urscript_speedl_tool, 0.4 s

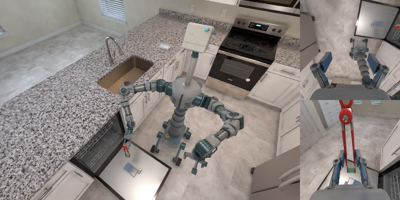R -215 1223 472, -15 34 -93, -99 0 16, 28. L 263 900 266, 0 100 0, -88 0 47, 96. Base. Camera 2086, 0 76 65, 100 0 0

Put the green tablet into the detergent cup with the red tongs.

speedl(in_tool([-0.261, 0.026, 0.102, -0.82, 0.01, 0.29]), a=5) # right
rq_move(206) # right
speedl(in_tool([0.000, 0.000, 0.000, 0.00, 0.00, 0.00]), a=5) # left
rq_move(0) # left
set_base([0.000, 0.000, 0.000])
